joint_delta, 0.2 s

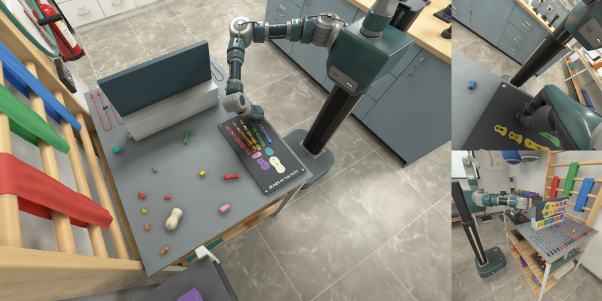R joints 86 43 -103 94 119 -91 -119, 424 -143 834, 1 0 -100, -97 23 -1, 0, tips 15 41 125, 17 48 124, 6 44 69, -10 41 61, -22 40 55. Torso joints 638. Base. Camera 879 309 1692, -26 -41 -88, -82 58 -2

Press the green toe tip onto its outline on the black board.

R528528511516532495556501t500499500i500501501m500500501r500500500l500500500 T498 B500500500
